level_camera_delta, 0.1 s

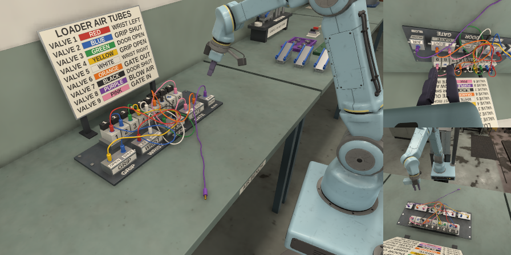R 53 410 937, -30 95 9, -29 0 -96, 19. Base. Camera 1472, -2 57 82, 100 3 0

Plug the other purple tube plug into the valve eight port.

R493501465496514487500 B500500500
